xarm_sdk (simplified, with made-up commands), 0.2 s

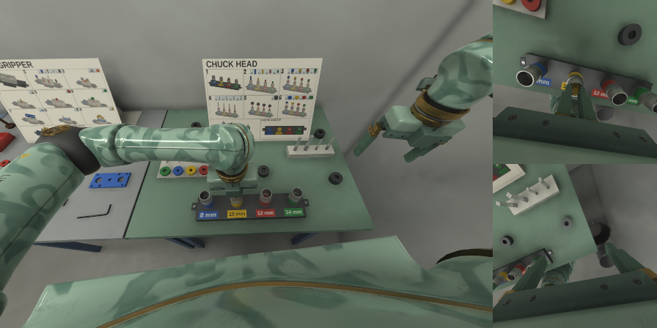R 322 -377 216, 0 -1 -100, -28 -96 1, 110. L 310 -1 109, 0 0 -100, -8 -100 0, 13. Base. Camera 122 -9 542, 54 -7 -84, -12 -99 0
right.set_servo_cartesian([322.2, -377.4, 216.1, 179.3, -0.3, -16.4])
right.set_gripper_position(850)
left.set_servo_cartesian([309.7, -0.9, 108.6, 180.0, 0.0, -4.6])
left.set_gripper_position(99)
base.move(0.0, 0.0, 0.0)

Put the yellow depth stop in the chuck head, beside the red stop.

right.set_servo_cartesian([322.2, -377.5, 216.1, 179.3, -0.3, -16.4])
left.set_servo_cartesian([310.1, -1.1, 108.3, 180.0, 0.0, -4.6])
left.set_gripper_position(199)
